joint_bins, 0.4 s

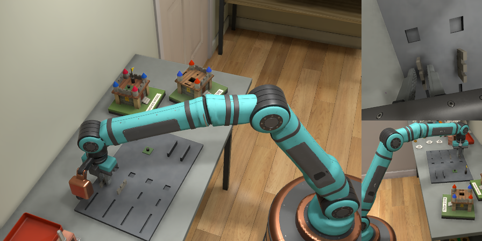R joints -10 28 74 0 78 -62, 915 145 27, 0 0 -100, -95 31 0, 22. Camera 491 995 1214, 11 -69 -71, -99 -12 -4

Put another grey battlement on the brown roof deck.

128 128 127 128 129 128 0
